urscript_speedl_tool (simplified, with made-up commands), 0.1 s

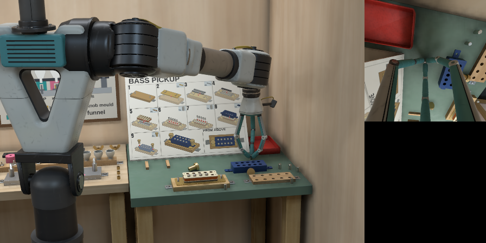R 217 633 1812, 1 100 -1, -23 0 -97, 5, tips 0 -10 199, 7 4 199, -8 5 199. Base. Camera 653, -1 27 96, 100 3 0

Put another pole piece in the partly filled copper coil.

speedl(in_tool([0.001, 0.002, -0.045, 0.00, 0.00, 0.00]), a=5)
rq_move(255)
set_thumb([0.000, 0.017, -0.006])
set_index([-0.017, -0.014, -0.015])
set_middle([0.022, -0.019, -0.010])
set_base([0.000, 0.000, 0.00])
